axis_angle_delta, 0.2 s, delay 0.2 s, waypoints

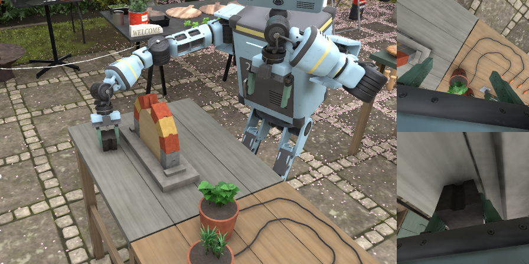R 663 -345 871, 17 30 -94, -87 49 0, 55. L 458 224 1219, 0 0 -100, 0 100 0, 110. Base. Camera 1400 750 1771, -64 -54 -55, -66 75 3

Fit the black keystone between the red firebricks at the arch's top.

right position: -0.7 1.4 4.0; rotation: 0.19 0.89 0.42 0.4; gripper: 4.5
left position: 0.0 0.0 0.0; rotation: 0.86 0.14 -0.50 0.1
base: 0.0 0.0 0.0
